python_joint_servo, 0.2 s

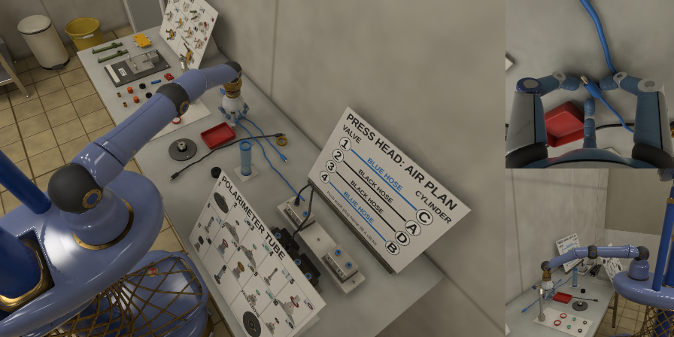R joints -21 83 5 32 -5 64 91, 658 252 4, 0 2 -100, 39 -92 -2, 34, tips 0 -25 132, 22 12 133, -21 12 132. Torso joints 594. Base. Camera 142 -563 982, 35 47 -81, 80 -60 0
arm.servo_j([-0.366, 1.448, 0.093, 0.564, -0.082, 1.123, 1.587])
arm.gripper.move(0.034)
arm.move_thumb(0.000, -0.025, 0.132)
arm.move_index(0.022, 0.012, 0.133)
arm.move_middle(-0.021, 0.012, 0.132)
torso.move(0.594)
base.move(0.000, 0.000, 0.000)

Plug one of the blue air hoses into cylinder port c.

arm.servo_j([-0.363, 1.409, 0.092, 0.602, -0.081, 1.125, 1.586])
arm.move_middle(-0.022, 0.013, 0.132)
